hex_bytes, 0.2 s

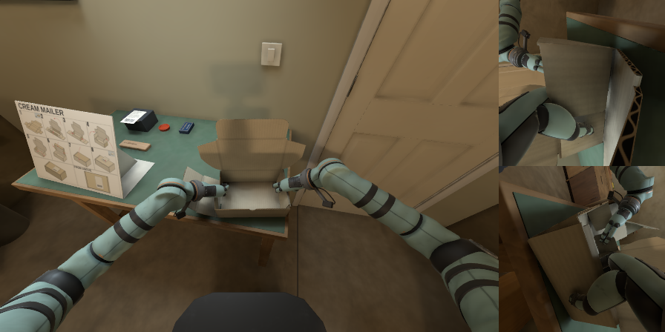R 127 516 345, -2 91 42, -100 -1 -2, 13, tips 12 31 103, 18 56 106, 3 56 106. L -107 519 355, 4 70 71, -100 0 5, 0, tips 12 -36 105, 18 -46 105, 3 -45 106. Base. Head 0 40. Camera 553, 0 74 67, 100 0 0

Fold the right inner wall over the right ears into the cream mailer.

7F98007EE8548047EBFE98008008007FB81480D7FF80E7F9800800800800800800FFF800800800800800800800800800800800800800800
